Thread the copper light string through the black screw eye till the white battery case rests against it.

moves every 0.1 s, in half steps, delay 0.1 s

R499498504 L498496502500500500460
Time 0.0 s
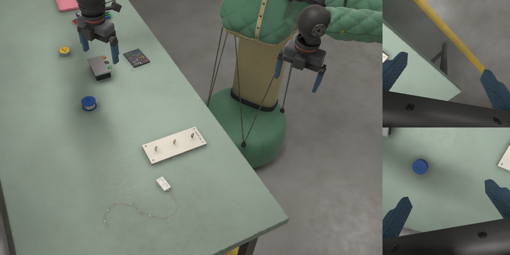C548 R432701508500600500586500449110e405664631 L585702478500600500586500449110e708665502

L487502498500496500460
L472512491500490500460
L449524482500484500469
L427534470500478500500
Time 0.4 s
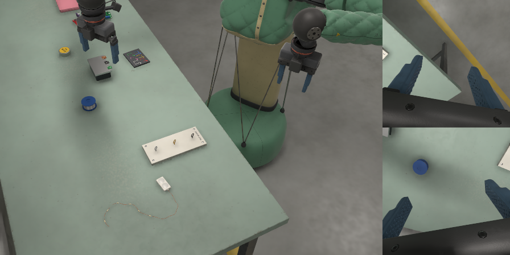C548 R432701508500600500586500449110e405664631 L581704476500600500589500454059e705664501

L413540465498472500500e409490455
L407544462498470500500e403490456
L405546462498470500500e397498456
L405546462498468500500e394504458
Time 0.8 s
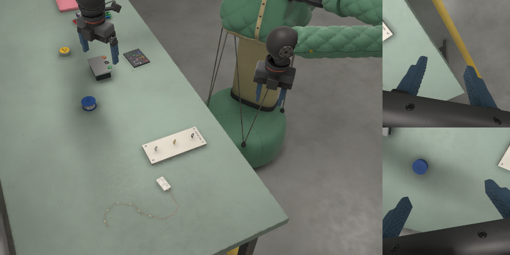C548 R432701508500600500586500449110e405665630 L562714468500600500596500473056e689662493

R501496504 L406546460498468500500e394508462
L402548459498468502500e387514464
L401548457498468502500e385514468
L402548459498468502500e384520472
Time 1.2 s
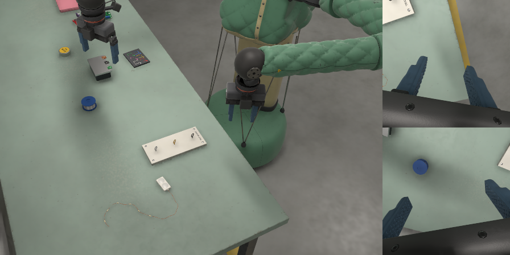C548 R432701508500600500586500449110e405664631 L542724459500600500600500496056e668663485

L402548459498468500500e381522477
L404546458498468500500e378524482
L404548458498468500500e377530486
L404546458498468502500e376534491
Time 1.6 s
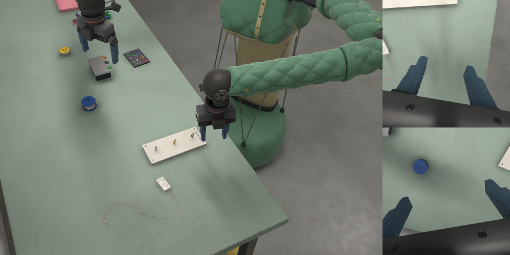C548 R432701508500600500586500449110e405664631 L520735449501600500598499520056e646666481

L404548458498468502500e374540495
L403546456498468502500e372542502
L408546458498470500500e369546508
L410546459498470500500e368550514
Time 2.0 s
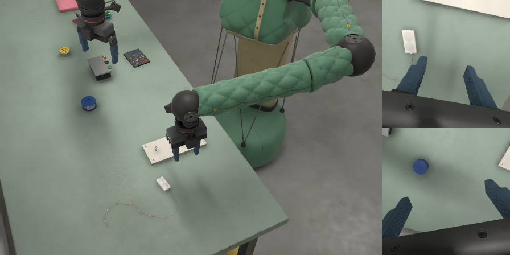C548 R432701508500600500586500449110e405664631 L499746440500600501591499542056e622671480

L421548465498474502500e383552518
L444550475498480502500
L468544484496488501500
L491536494
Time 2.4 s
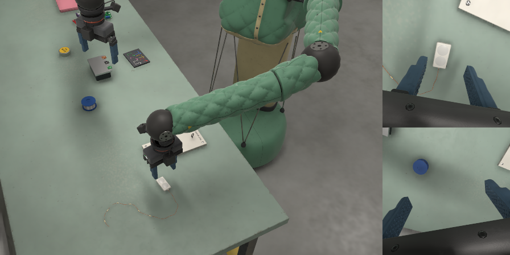C548 R432701508500600500586500449110e405664631 L484758433500600501582499558056e601679482

L504522499
L504510501500500502500
hold
hold
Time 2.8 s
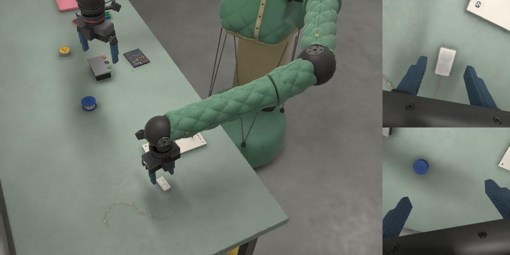C548 R432701508500600500586500449110e405664631 L483762432500600500581500558056e599683483

hold
hold
hold
L508494500
hold
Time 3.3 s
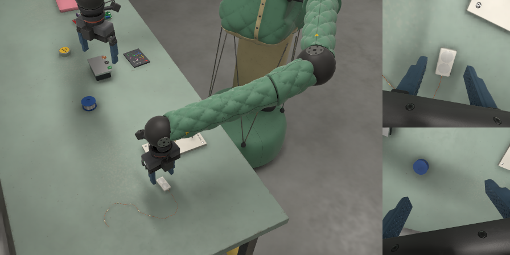C548 R432701508500600500586500449110e405664631 L483762432500600500581500558056e599683483

L506494501
hold
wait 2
L504500501500500500484
L504504501
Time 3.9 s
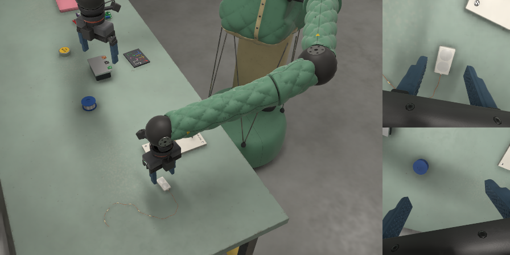C548 R432701508500600500586500449110e405664631 L484762432500600500581500558056e600683482

L502506500
L502506500
L502506500
L502508500
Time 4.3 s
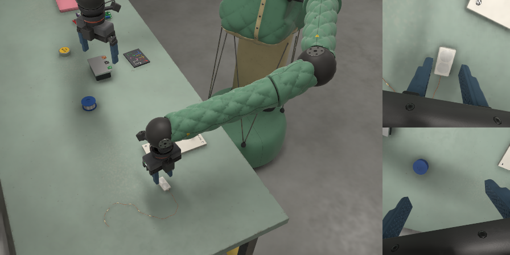C548 R432701508500600500586500449110e405664631 L484763432500600500581500558040e599684482

L502508500
L502508502
L502506502
L502506502
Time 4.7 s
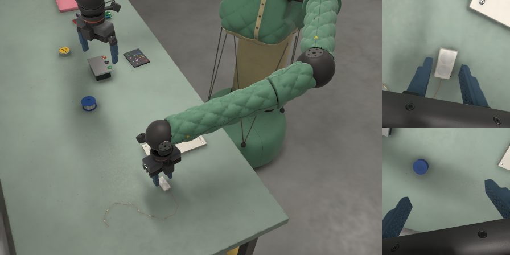C548 R432701508500600500586500449110e405664631 L484766432500600500581500558040e599685482

L504508499
L504508499e473514508
L502508502e473514508
L500506502e475520507
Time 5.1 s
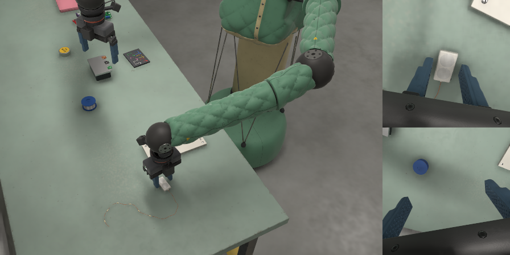C548 R432701508500600500586500449110e405664631 L484768432500600500581500558040e598686482

L502508502e477524507
L502506500e475524507
L502508502
L502508502
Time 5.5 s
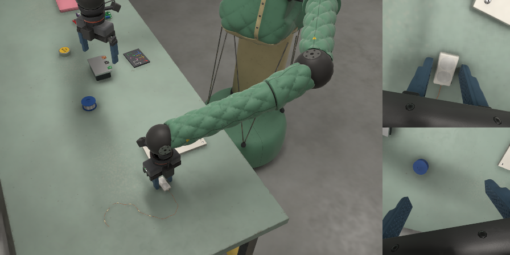C548 R432701508500600500586500449110e405664631 L484770432500600500581500558040e598687483

R502498502 L504498501
hold
hold
R504494501
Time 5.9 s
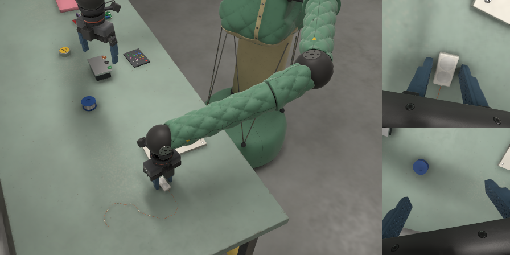C548 R432702508500600500586500449110e405665631 L484770432500600500581500558040e598687483

hold
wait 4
L502498502500500500481
hold
hold
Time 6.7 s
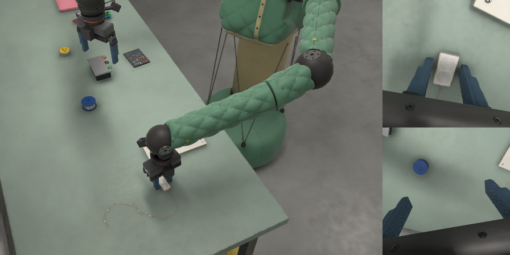C548 R432701508500600500586500449110e405664631 L484770432500600500581500558040e598687482

L502498502
hold
hold
L502498502500500500493
L502498502500500500504
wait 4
L509484496500506502500
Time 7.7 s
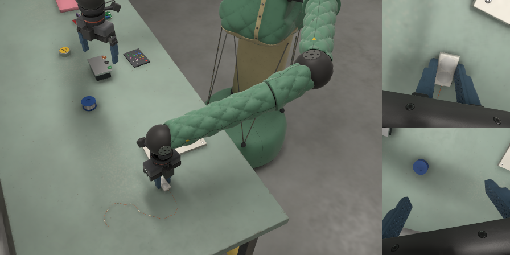C548 R432701508500600500586500449110e405664631 L484770432500600500581500558027e598687483

L520470488500512502500
L540470474500526500500
L552480465500542500500
L558488462500550500500e515514495
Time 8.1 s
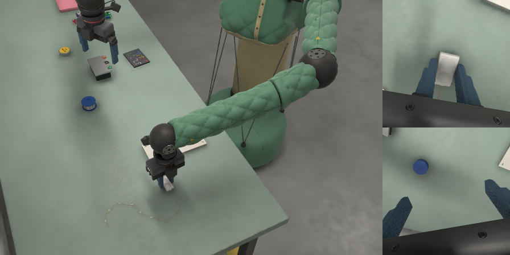C548 R432701508500600500586500449110e405664631 L488767429500600500587500550027e602686482

L556494462500552500500e511516496
L549496468500552500500e510518498
L547498468500552500500e506518499
L543498471500552500500
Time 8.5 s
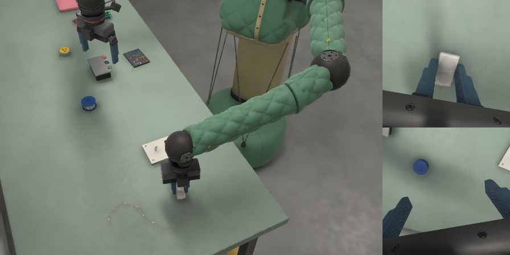C548 R432701508500600500586500449110e405664631 L499765421500600500599500513027e610686480

L543496471500550500500
L543496473500550500500
L542498473498552500500
L539498472498552500500e498516500
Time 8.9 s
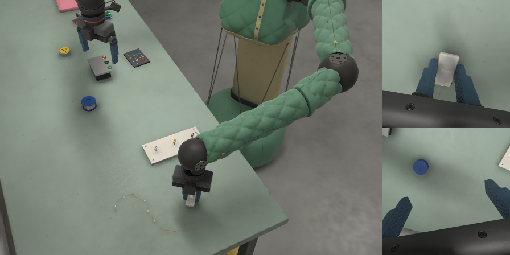C548 R432701508500600500586500449110e405665631 L508765414500600500597500475026e616687479

L538498474500552500500e494514501
L538496474500552500500e492518500
L540498474500554500500e494524499
L538498474500552500500e490520500
